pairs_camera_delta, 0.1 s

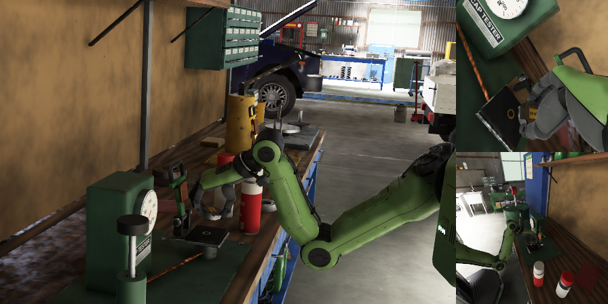R -40 142 1367, -13 83 54, -99 -17 2, 41, tips 14 18 124, 21 72 125, 4 75 125, -13 73 121. Camera 552, 6 -97 -22

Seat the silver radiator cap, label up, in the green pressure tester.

position x=-7 y=+19 z=-3 rotation rx=-2.0 ry=+0.7 rz=-3.7 grip=-15 thumb thumb_x=+0 thumb_y=+23 thumb_z=-5 index index_x=+0 index_y=-13 index_z=-3 middle middle_x=+0 middle_y=-8 middle_z=-2 ring ring_x=+0 ring_y=-1 ring_z=+0
